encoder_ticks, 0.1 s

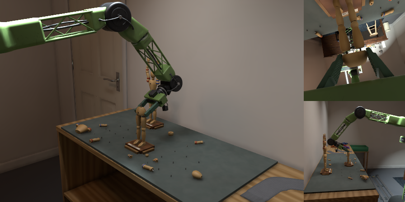R joints 9 75 66 -9 98 -6, 840 -163 1035, -87 -1 -50, 1 -100 0, 65. Torso joints 973. Base. Camera -27 -1203 1487, 64 71 -28, 74 -67 1
2153,2902,2802,1950,3166,1977,65,973,0,0,2048

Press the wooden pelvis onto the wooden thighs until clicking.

2154,2906,2800,1950,3164,1977,55,973,0,0,2048
